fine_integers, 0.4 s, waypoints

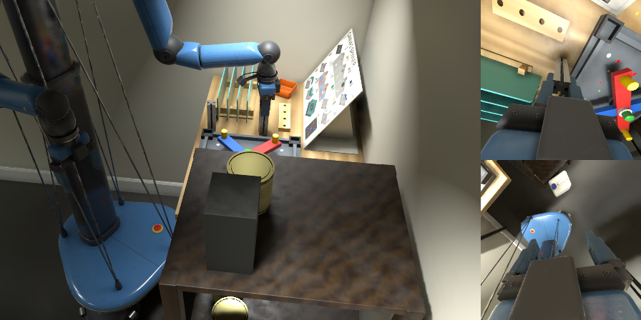R 233 -215 189, 14 0 -99, 0 -100 0, 94. L 428 414 110, 0 1 -100, 63 -78 0, 29. Base. Camera 1025 -688 1043, -39 62 -69, 84 55 2
23281,-21541,18911,31323,50,2263,9400,42834,41414,11028,-29579,-10409,-54,2929,0,0,0

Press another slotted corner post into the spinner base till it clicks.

23270,-21554,18914,31325,49,2264,9400,43074,38153,16859,-29006,-9937,-2655,1930,14,-3,-1
